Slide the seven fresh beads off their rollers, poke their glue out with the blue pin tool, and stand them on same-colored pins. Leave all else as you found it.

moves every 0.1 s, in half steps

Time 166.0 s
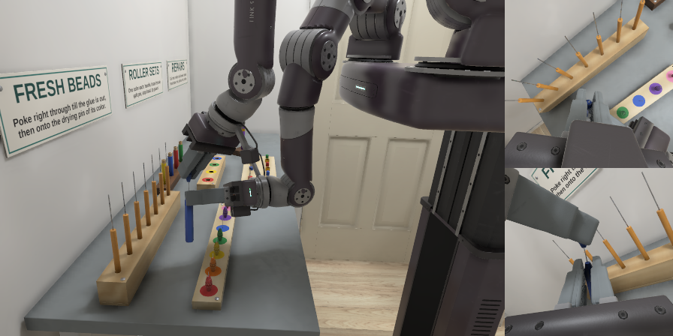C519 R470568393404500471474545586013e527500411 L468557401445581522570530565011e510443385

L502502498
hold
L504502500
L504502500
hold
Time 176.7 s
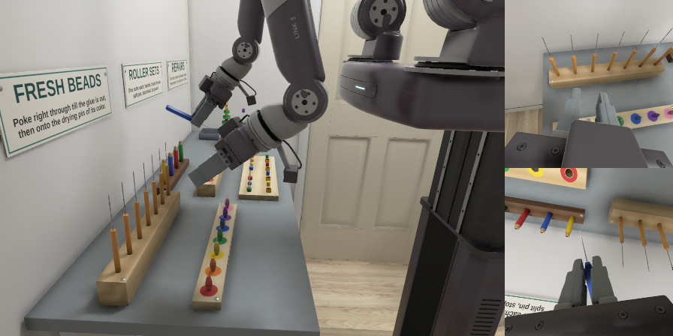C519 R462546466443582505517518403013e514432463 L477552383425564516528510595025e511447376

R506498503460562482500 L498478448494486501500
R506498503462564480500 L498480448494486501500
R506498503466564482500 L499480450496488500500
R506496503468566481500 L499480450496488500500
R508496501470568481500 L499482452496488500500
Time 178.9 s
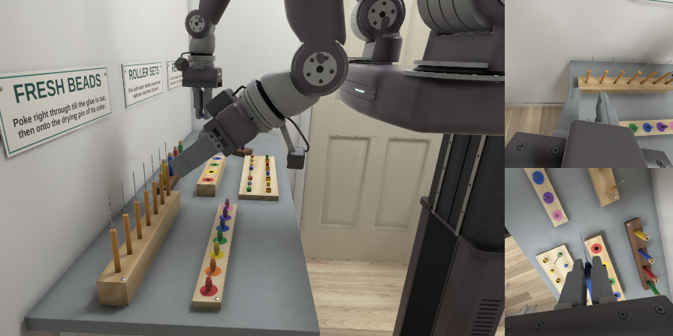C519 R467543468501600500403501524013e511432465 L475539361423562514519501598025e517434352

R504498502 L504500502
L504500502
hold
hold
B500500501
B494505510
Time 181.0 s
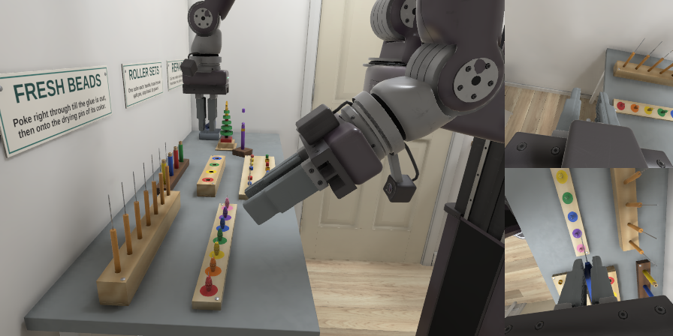C519 R475543434501600500400501506013e518432438 L501539329421562501502501600025e543435327

hold
R500512500
R494532499
R484560500500500502500
R476582503500500504500
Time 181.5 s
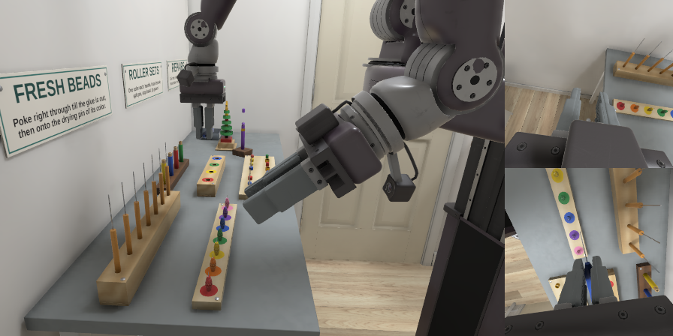C519 R473550434501600500400501506013e515438438 L501539329421562501502501600025e543435328

R472594503
R472598501500500504500
R472598501
R474596501501500506500
R474596501
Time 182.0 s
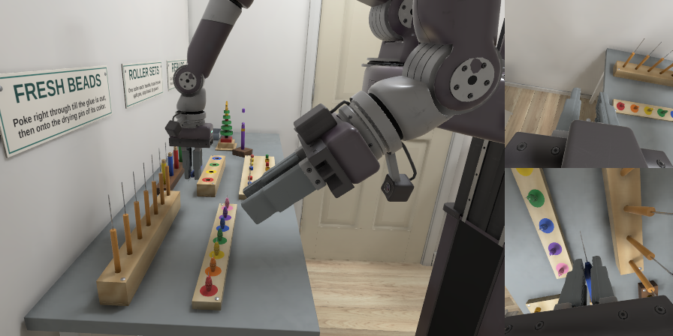C519 R465576434499600500400499507013e505461438 L501539330421562501502501600025e543435328

R476592499502500504500
R481586496508500503500
R487576493512500503500
R493560493512500503500
R497546492508500501500
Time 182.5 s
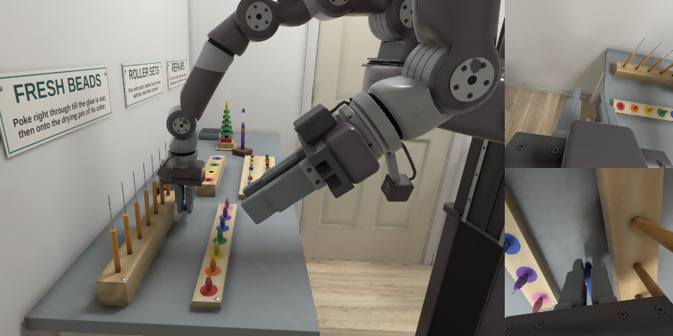C519 R460598433498600507400498507013e503484434 L501539330421562501502501600025e543435328

R500532496504500502500
R502524498
R502516500
R502508500
R500502500
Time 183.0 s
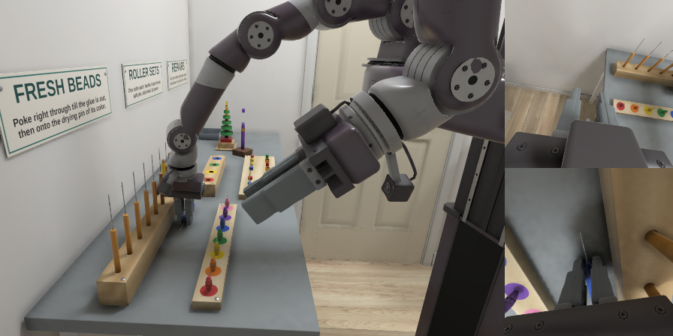C519 R460604432498600509400497507013e504491433 L501539330421562501502501600025e543435328

R502500500500500500510
R502498502500500500507
hold
hold
R502498500
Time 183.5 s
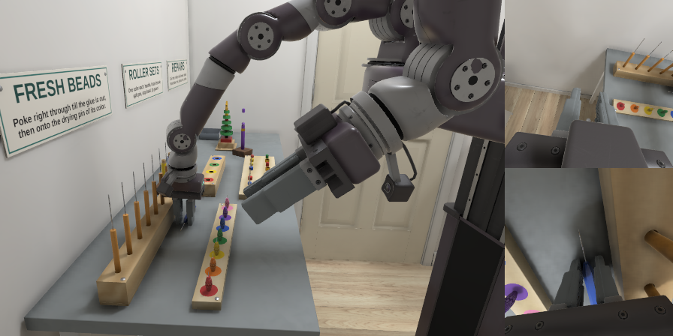C519 R460604432498600509400497507020e504492433 L501539330421562501502501600025e543435328

hold
hold
hold
R502494500500500500505
R502490500
R502480500
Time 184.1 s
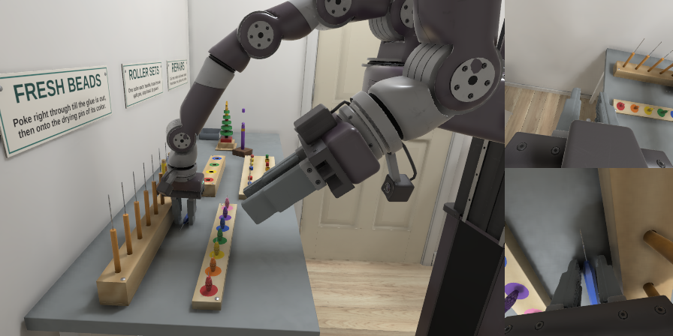C519 R460604432498600509400497507025e504491433 L501539330421562501502501600025e543435328

R504468500
R504444500
R504420500500500500511
R502404500
R504396502500500500511
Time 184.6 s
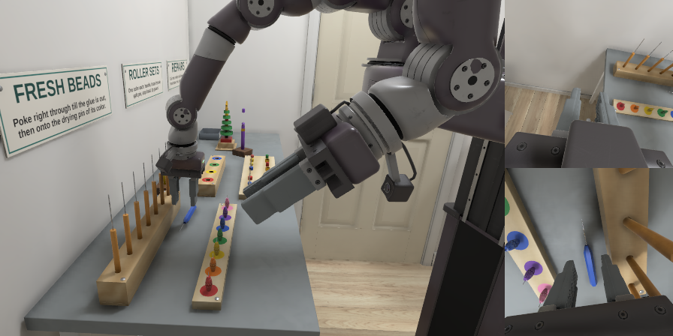C519 R460588432497600509400496507036e503474433 L501539330421562501502501600025e543435328

R504392504
R504396504
R504416502
R504440500
R502468500
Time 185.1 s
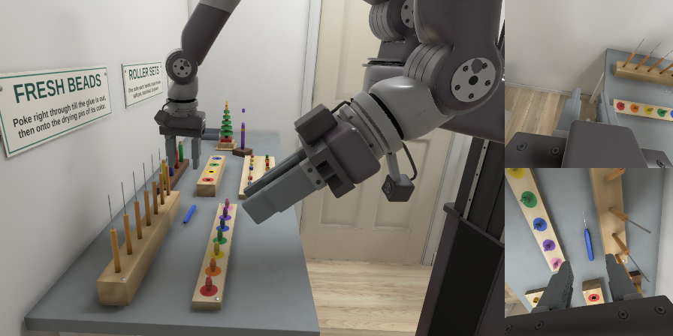C519 R461565432497600509400496507047e507454434 L501539330421562501502501600025e543435328

hold
hold
hold
hold
hold
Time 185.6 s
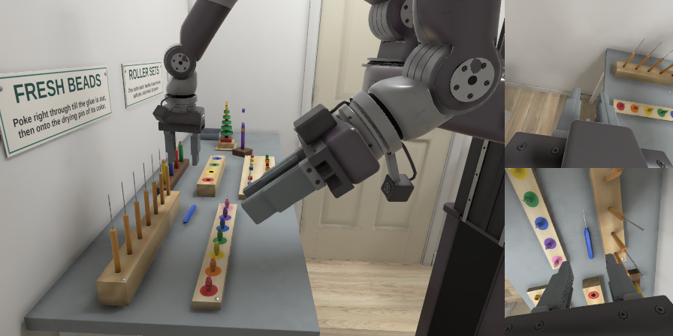C519 R461564432497600509400497507047e507453434 L501539330421562501502501600025e543435328

hold
hold
hold
hold
hold
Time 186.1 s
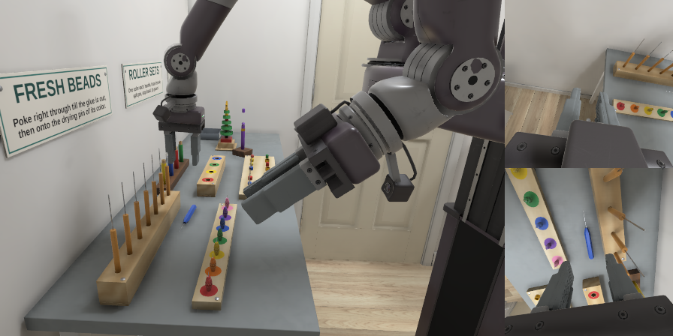C519 R461564432497600509400497507047e507453434 L501539330421562501502501600025e543435328

done
